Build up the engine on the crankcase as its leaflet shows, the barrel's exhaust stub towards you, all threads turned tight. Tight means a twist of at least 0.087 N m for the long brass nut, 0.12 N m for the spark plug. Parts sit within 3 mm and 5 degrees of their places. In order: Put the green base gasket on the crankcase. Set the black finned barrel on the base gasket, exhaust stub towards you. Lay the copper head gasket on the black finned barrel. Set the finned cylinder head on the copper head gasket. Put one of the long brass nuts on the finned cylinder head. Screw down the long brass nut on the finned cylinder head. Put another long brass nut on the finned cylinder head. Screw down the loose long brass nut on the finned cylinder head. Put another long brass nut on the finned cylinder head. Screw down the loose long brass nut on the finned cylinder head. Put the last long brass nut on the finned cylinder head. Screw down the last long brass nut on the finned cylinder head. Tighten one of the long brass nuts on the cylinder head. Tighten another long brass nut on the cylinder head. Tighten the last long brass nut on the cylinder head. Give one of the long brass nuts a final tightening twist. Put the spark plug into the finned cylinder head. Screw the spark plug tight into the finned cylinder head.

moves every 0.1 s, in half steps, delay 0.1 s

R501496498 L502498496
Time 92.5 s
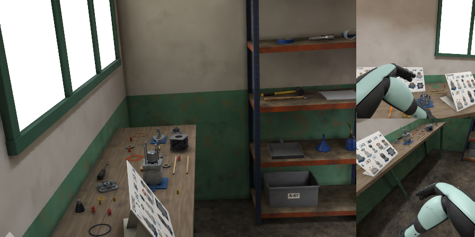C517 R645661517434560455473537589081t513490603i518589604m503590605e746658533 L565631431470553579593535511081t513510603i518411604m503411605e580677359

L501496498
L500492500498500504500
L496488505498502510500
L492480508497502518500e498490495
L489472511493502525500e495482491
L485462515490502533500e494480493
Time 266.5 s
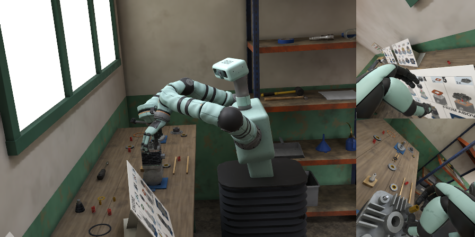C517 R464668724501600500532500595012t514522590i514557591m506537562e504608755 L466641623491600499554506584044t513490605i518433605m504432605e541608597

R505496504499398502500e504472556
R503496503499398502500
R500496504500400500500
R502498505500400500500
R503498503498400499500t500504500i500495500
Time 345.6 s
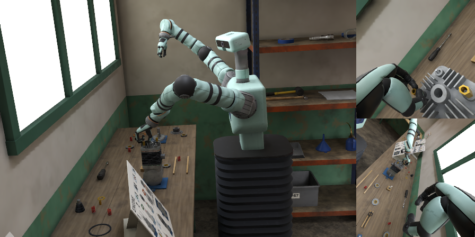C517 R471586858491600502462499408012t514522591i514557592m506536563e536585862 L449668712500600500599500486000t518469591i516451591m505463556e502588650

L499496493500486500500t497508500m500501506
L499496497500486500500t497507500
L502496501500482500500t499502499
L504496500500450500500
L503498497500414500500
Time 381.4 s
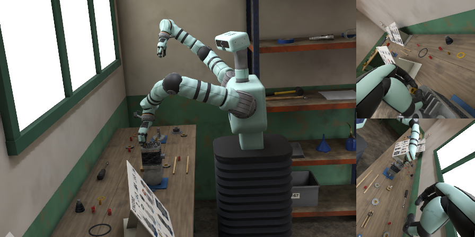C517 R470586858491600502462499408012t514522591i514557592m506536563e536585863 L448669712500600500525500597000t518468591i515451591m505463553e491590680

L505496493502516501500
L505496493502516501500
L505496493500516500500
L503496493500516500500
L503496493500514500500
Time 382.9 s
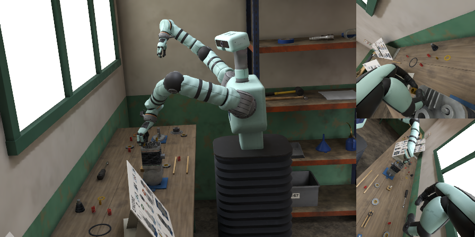C517 R470586858491600502462499408012t514522591i514557592m506536563e536585863 L449669712500600500549500587000t519468591i515451591m505463553e493588675

L505496489501506503500
L505496489500506500500
L504496491500506500500
L504496491500506500500
L505496489502506501500t496481485i504517487
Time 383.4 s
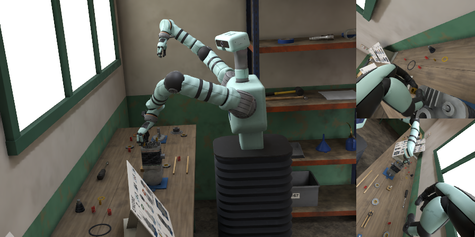C517 R470586858491600502462499408012t514522591i514557592m506536563e536585863 L449669712500600500555500583000t519468591i515451591m505463553e493587674

hold
L505496489500500500500
hold
hold
L505496489500502500500
L505496489500504500500
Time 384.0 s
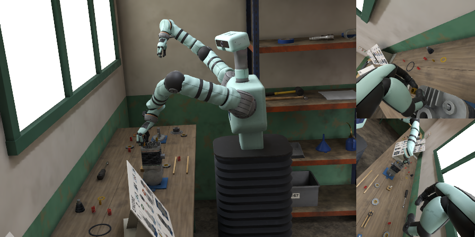C517 R470586858491600502462499408012t514522591i514557592m506536563e536585863 L449669712500600500558500582000t519468591i515451591m505463553e493587673

L506496487502506501500
L506496487502506501500
L505496489500506500500
L505496489500506500500
L505496489500506500500
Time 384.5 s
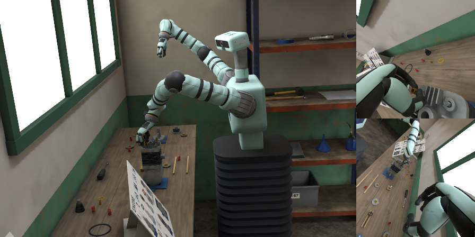C517 R470586858491600502462499408012t514522591i514557592m506536563e536585863 L449669712500600500563500578000t519468591i515451591m505463553e494587672

L505496489500506500500
L505496489500506500500
L505496489500506500500
hold
Lt495481485
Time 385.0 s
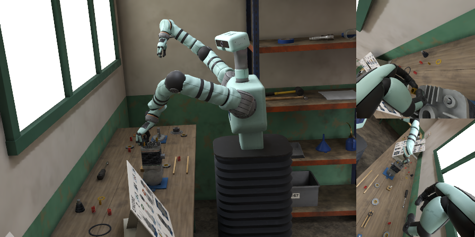C517 R470586858491600502462499408012t514522591i514557592m506536563e536585863 L449669712500600500568500573000t519468591i515451591m505463553e494586671

hold
hold
hold
hold
L506496487502502501500
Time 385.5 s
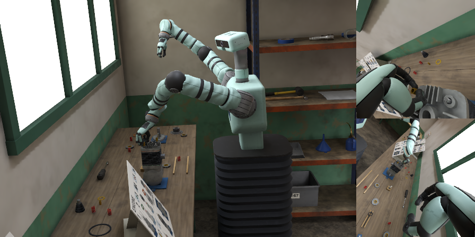C517 R470586858491600502462499408012t514522591i514557592m506536563e536585863 L449669712500600500568500573000t519468591i515451591m505463553e494586671

L506496487502506501500
L506496487500506500500
L506496487500506500500
L506496487499506502500
L506496487499506502500
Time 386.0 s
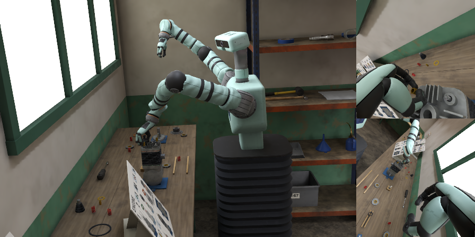C517 R470586858491600502462499408012t514522591i514557592m506536563e536585863 L449669712500600500573500569000t519468591i515451591m505463553e495586670

L506496487502506501500
L506496487502506501500
L506496487500506500500t494481485i504518486
L506496487500504500500
L506496487500502500500
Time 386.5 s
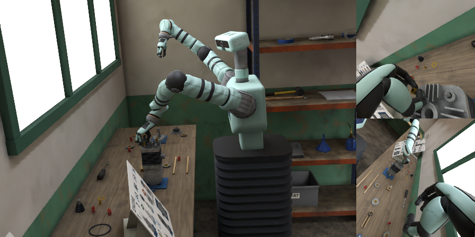C517 R470586858491600502462499408012t514522591i514557592m506536563e536585863 L449669712500600500577500564000t518468591i515451591m505463553e495586668

hold
hold
hold
L505496483502502501500
L506496481502504501500
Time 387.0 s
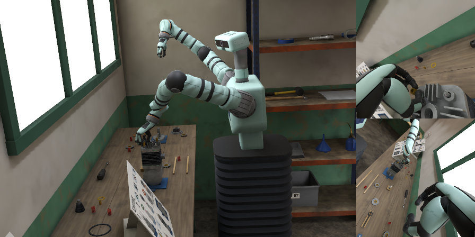C517 R470586859491600502462499408012t514522591i514557592m506536563e536585863 L448669712500600500578500562000t516469591i516451591m505463553e495586668

L508496482500504500500t501479485i503516488
L508496482500506500500
L506496481500506500500
L505496483500506500500
L504496485502506501500
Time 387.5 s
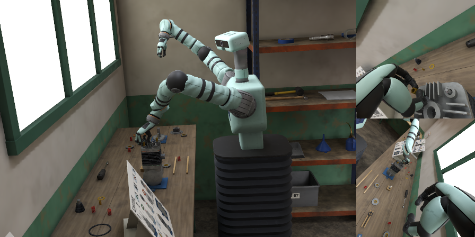C517 R470586858491600502462499408012t514522591i514557592m506536563e536585863 L449669711500600500582500557000t519469591i516452591m505463553e496586666

L504498486502506501500
L504498485500504500500
L506498485500504500500
hold
hold
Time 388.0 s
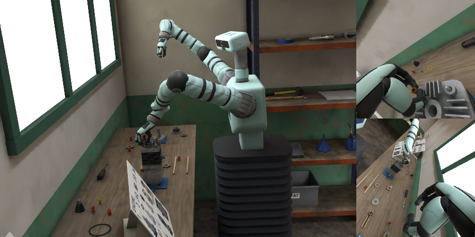C517 R470586859491600502462499408012t514522591i514557592m506536563e536585863 L449669711500600500585500552000t520469591i516452591m505463553e496586665

hold
L504498485502502501500
L504498485502506501500
L504498485500506500500
L504498485500506500500
L504498485500506500500
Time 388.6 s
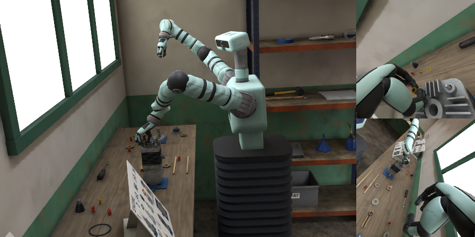C517 R470586859491600502462499408012t514522591i514557592m506536563e536585863 L449669711500600500588500548000t520469591i516452591m505463553e497586664

L504498486503506499500
L504498486503504499500
L504496486500504500500
L504496486500506500500
L504498486502506501500
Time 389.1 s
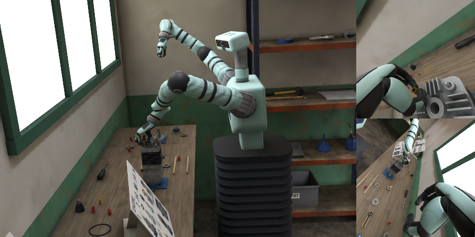C517 R470586858491600502462499408012t514522591i514557592m506536563e536585863 L449669711500600500591500542000t521469591i516452591m505463553e497586662

hold
L504496486500500500500
hold
hold
Lt499484489i503513491
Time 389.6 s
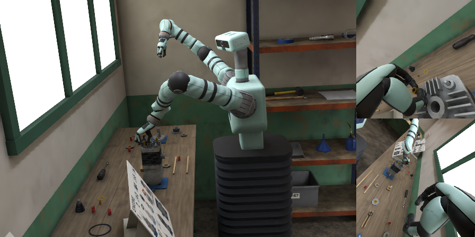C517 R470586858491600502462499408012t514522591i514557592m506536563e536585863 L449669711500600500592500539000t521469591i516452591m505463553e498586661

Lt499494497i501505497
Lt500501500i500499500
L505496489t498502500i500498500
Lt497504500i500497500
Lt497503500i500497500
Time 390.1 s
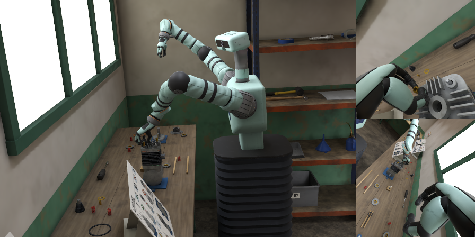C517 R470586858491600502462499408012t514522591i514557592m506536563e536585863 L449669710500600500592500539000t524470591i516451591m505463553e498585661

Lt496507500i499494500m500500501
Lt495509500i499494501m500501505
Lt493508500m500502506
Lt495502499m500501506
Lm500500505
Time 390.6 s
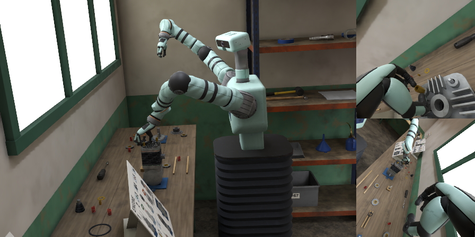C517 R470586858491600502462499408012t514522591i514557592m506536563e536585862 L449669710500600500592500540013t518479591i515444592m505464557e498586661

hold
hold
Lm500499501
L501496498
L501494498
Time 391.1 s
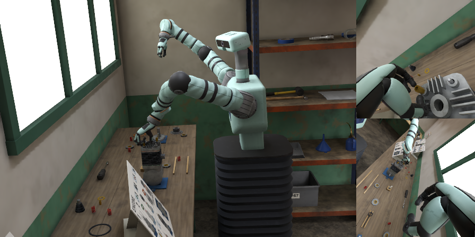C517 R471586858491600502462499408012t514522591i514557592m506536563e536585863 L449669710500600500592500540012t515478590i515444592m505464562e498586661

L503490499
L503472497
L503456497
L503456497
L503466497
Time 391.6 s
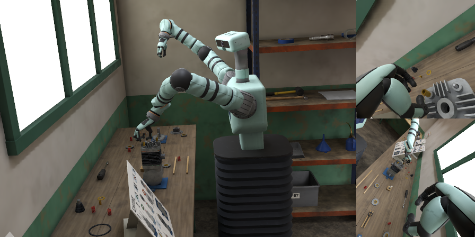C517 R470586858491600502462499408012t514522591i514557592m506536563e536585863 L449662710500600500592500540012t515478590i515444592m505463562e500583660

L501480498
L501492498
hold
hold
B500500499
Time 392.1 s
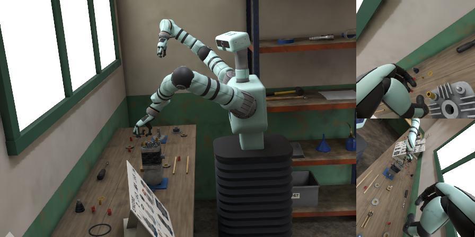C517 R470586858491600502462499408012t514522591i514557592m506536563e536585863 L449659710500600500592500540012t515478590i515444592m505463562e501580660

B499501489
B497503473
B495505457
B494506446
B494507442
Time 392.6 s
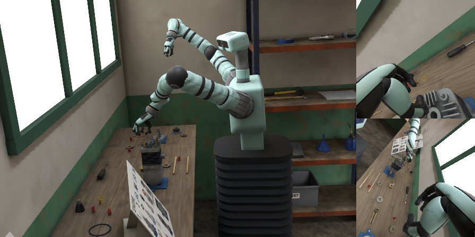C517 R484586866492600503453499412012t514522591i514557592m506536563e547585864 L447659721500600500595500530012t515478590i515444592m505463562e496580664

B495507445
B495505455
R495498496501500498500 B497503472
hold
hold
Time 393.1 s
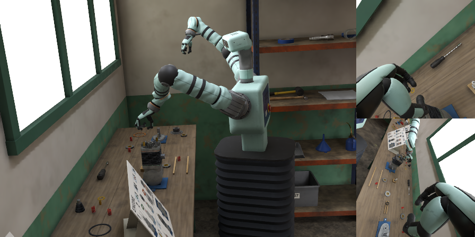C517 R507586876492600505439499421012t514522591i514557592m506536563e571585864 L448659739500600500599500515012t515478590i515444592m505463562e486580676

hold
hold
hold
hold
hold
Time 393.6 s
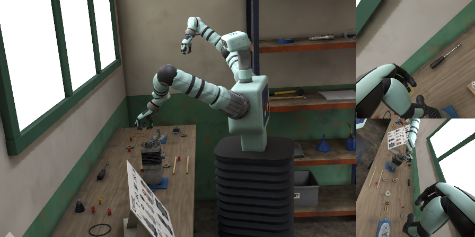C517 R507586876493600505439499421012t514522591i514557592m506536563e571585864 L448659739500600500599500515012t515478590i515444592m505463562e485580677

hold
hold
hold
L499482493
L497462488501498503500
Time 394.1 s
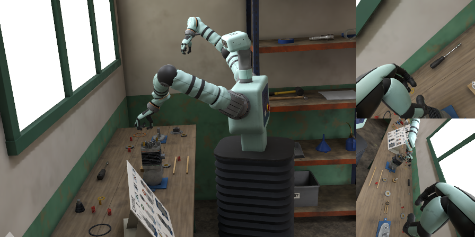C517 R506586876493600505439499420012t514522591i514557592m506536563e571585864 L448659738500600500599500515012t515478590i515444592m505463562e486580677

L492436479500496504500
L484416471501494507500
L480406465502492510500
L477406462503492514500
L472408458504492521500
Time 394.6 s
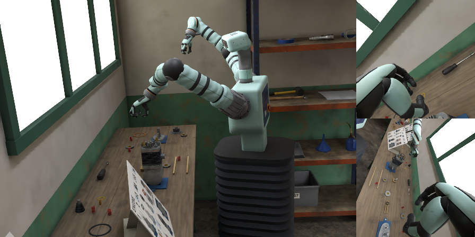C517 R507586876493600505439499420012t514522591i514557592m506536563e571585864 L443638732493600502598506520012t515478590i515444592m505463562e492573669

L470414452505492524500
L467424445508490527500
L461436438509488530500
L456458431507488529500
L451482427508488523500
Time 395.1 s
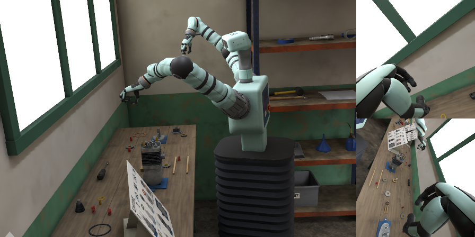C517 R507586876493600505439499420012t514522591i514557592m506536563e571585864 L432618718469595507591528530012t515478590i515444592m505463562e501569657

L449510426506488511500
L448536428504488502500
L452558434501490492500
L459572443500490485500
L464580452499492482500
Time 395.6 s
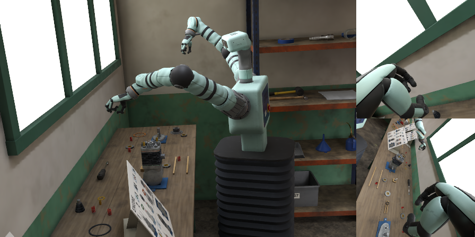C517 R506586876493600505439499421012t514522591i514557592m506536563e571585864 L418627699466594507587529541012t515478590i515444592m505463562e500577648

L468584458497494481500
L473588462498494480500
L476592466499494482500
L478594469498494484500
L480596472498494484500e467538525
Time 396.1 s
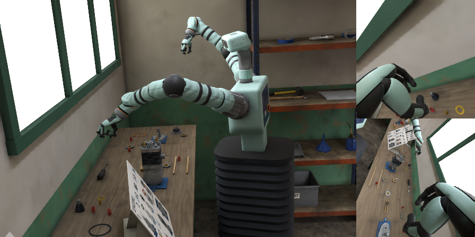C517 R506586876493600505439499421012t514522591i514557592m506536563e571585864 L410653688484599503588513546012t515478590i515444592m505463562e492586650

L482596475499494487500
L483596478498496488500
L485598478498496490500
L487600479499496493500
L488600482500496496500
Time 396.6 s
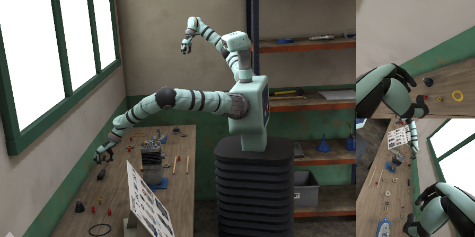C517 R506586876493600505439499421012t514522591i514557592m506536563e571585864 L405681681496600501586503550012t515478590i515444592m505463562e483600656

L488600482499496497500
L490596483499496497500
L491590485
L495566491
L498540495500498500500
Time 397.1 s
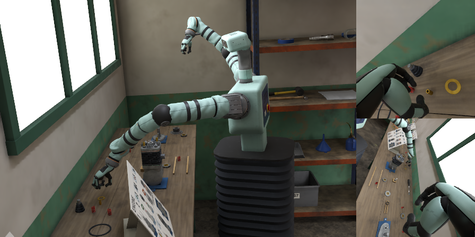C517 R506586876493600505439500421012t514522591i514557592m506536563e571585864 L401708676500600500585500553012t515478590i515444592m505463562e478619663

L500518496
hold
hold
hold
hold
hold
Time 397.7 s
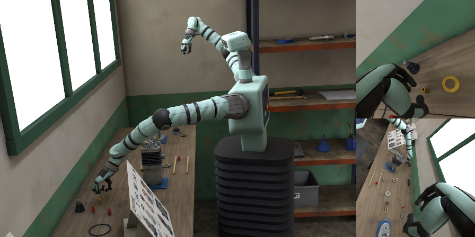C517 R506586876493600505439499420012t514522591i514557592m506536563e571585864 L401712676500600500584500554012t515478590i515444592m505463562e477624665

hold
L504496502
hold
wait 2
L500502496502506501500
L495510491501514503500
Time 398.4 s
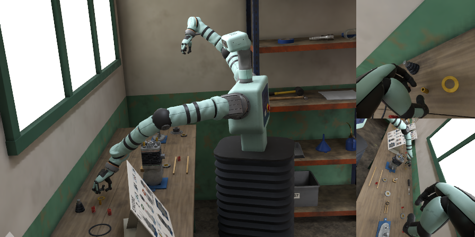C517 R506586876493600505439499420012t514522591i514557592m506536563e571585864 L401711676500600500584500554012t515478590i515444592m505463562e477624665

L490516487499522502500
L488522486500528500500
L488524486500528500500
L490524487501524503500
L495522491501516503500
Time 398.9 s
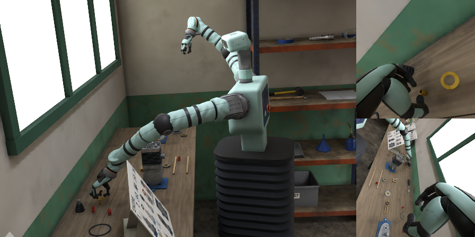C517 R506586876493600505439499421012t514522591i514557592m506536563e571585864 L398717674500600500594500535012t515478590i515444592m505463562e478630663

L499520497
L503514499500502500500
L503508499
L502502501
hold
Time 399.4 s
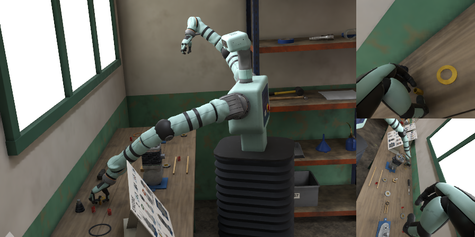C517 R506586876493600505439499421012t514522591i514557592m506536563e571585864 L397723672500600500596500528012t515478590i515444592m505463562e479636665

hold
Lt500497500i500503500
Lt500495500i500505500
hold
Li501505500
Lt500498500i501504500
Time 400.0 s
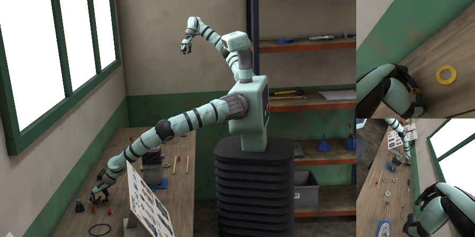C517 R506586876493600505439499421012t514522591i514557592m506536563e571585864 L397723673500600500596500528007t515475591i515447592m505463562e479637665

Lt500498500
Lt500498500i500502500
Lt500498500
Lt500501500
Lt500497498i501505497m500500499
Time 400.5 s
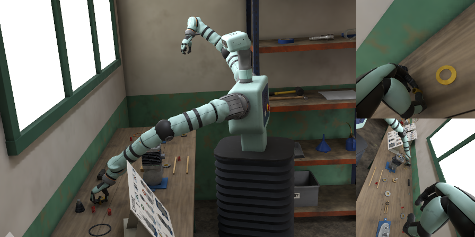C517 R506586876493600505439499420012t514522591i514557592m506536563e571585864 L397723673500600500596500528002t515472591i515451592m505463562e479637665

Lt501493496i502509495m500500497
Lt501490495i502510494
Lm500500497
Lt501490495i501509495m500500497
Lt501491496i501509496
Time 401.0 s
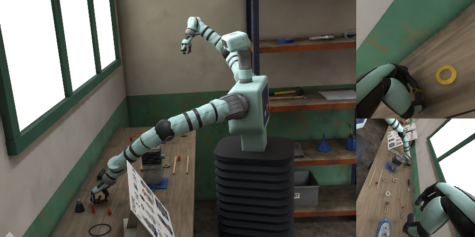C517 R506586876493600505439499420012t514522591i514557592m506536563e571585864 L397723673500600500596500528001t515472590i516453591m505463559e479637665

Lm500500497
Lt501492496i501508496
Lt501493497i500506496m500500498
Lt501495498i500505497m500500498
Lt501496498i500504498m500500498
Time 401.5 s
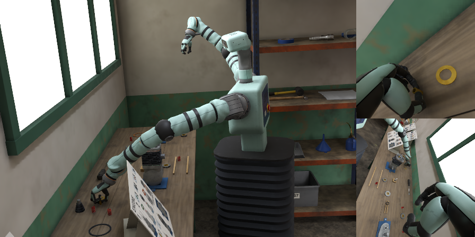C517 R506586876493600505439499421012t514522591i514557592m506536563e571585864 L397723673500600500596500528001t515472590i517453592m505463555e479637665

L505496498t500497498i500503498m500499498
Lt500497499m500499500
Lt500498499i500502499m500500501
Lt501497499
Lt501496498i501504498
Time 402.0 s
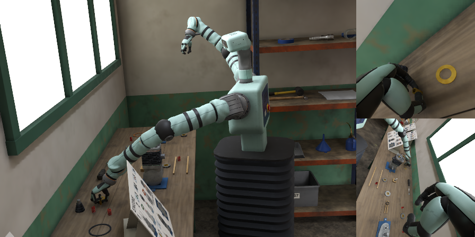C517 R506586876493600505439499420012t514522591i514557592m506536563e571585864 L397723672500600500596500528002t515472590i515453592m505462554e479636664

L504494502t501495498
L506486507m500500499
L512470514
L518454519500498500500
L521438522500492500500
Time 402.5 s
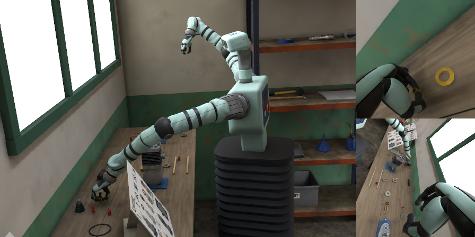C517 R506586876493600505439500420012t514522591i514557592m506536563e571585864 L398720674499600500596500528001t515472590i516453592m506463554e479633663

L525422522500488500500
L533410520501482498500
L536406518501478498500
L538404518501476498500
L541406522499476497500
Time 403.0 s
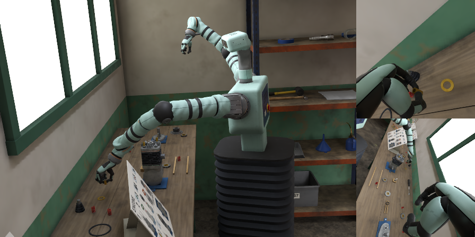C517 R506586876493600505439499420012t514522591i514557592m506536563e571585864 L405699680499600500591501541001t515472590i516453592m506463553e480613658

L546410524499474497500
L550412526501472498500
L551416528501470498500e514440513
L556420531499468497500e513442521
L560422532499468497500e514444523
